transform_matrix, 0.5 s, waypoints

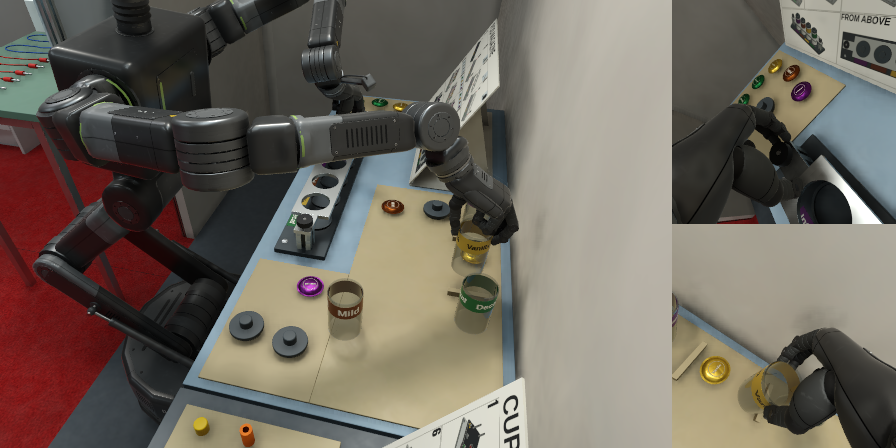R 710 -158 124, 0 0 -100, 100 1 0, 48, tips 14 14 124, 23 77 125, 6 77 125, -10 43 55, -22 42 50. L 401 224 76, -1 1 -100, -24 -97 0, 48, tips 15 -18 125, 23 -79 126, 5 -81 126, -10 -40 66, -21 -39 60. Base. Camera 630 -806 660, -19 74 -65, 97 25 0
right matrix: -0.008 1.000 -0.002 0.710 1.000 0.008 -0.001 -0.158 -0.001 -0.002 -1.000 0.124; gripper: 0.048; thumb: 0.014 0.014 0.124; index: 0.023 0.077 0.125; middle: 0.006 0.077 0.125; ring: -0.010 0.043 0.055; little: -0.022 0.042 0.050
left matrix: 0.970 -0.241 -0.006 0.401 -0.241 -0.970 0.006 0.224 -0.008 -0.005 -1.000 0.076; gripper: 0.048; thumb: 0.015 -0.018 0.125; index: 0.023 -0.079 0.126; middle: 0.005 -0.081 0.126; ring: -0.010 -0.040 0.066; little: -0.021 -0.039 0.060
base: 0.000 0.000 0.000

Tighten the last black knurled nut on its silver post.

right matrix: -0.008 1.000 -0.002 0.710 1.000 0.008 0.001 -0.158 0.001 -0.002 -1.000 0.126; gripper: 0.034; thumb: 0.018 0.060 0.110; index: 0.021 0.052 0.119; middle: 0.006 0.054 0.118; ring: -0.010 0.042 0.056
left matrix: 0.968 -0.250 0.001 0.395 -0.250 -0.968 0.001 0.240 0.000 -0.001 -1.000 0.077; gripper: 0.043; thumb: 0.014 -0.018 0.125; index: 0.024 -0.076 0.125; middle: 0.006 -0.076 0.125
base: 0.001 0.000 -0.002
